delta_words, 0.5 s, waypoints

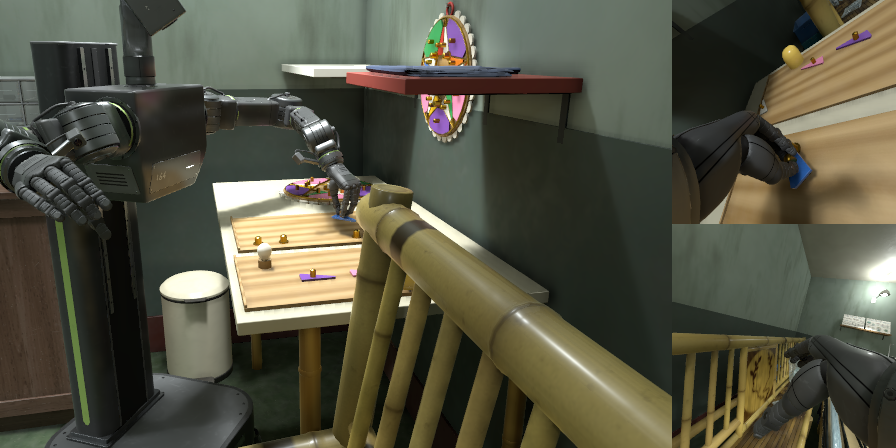R -261 179 608, 69 69 -20, 32 -54 -78, 81, tips 13 -10 103, 18 89 104, 3 90 105, -11 90 102, -24 88 86. L 19 372 1346, 1 100 -1, -71 1 70, 6, tips 13 -27 105, 20 -45 106, 6 -46 105, -8 -34 53, -18 -33 48. Base. Camera 437, 0 29 96, 100 -1 0

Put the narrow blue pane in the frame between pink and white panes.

R right 0 tipaway 0i500500500m500500500r500500500 L left 15 away 174 ccw 39 close 6t500496499i500503499m500501499r500500500l500500500 B500500500
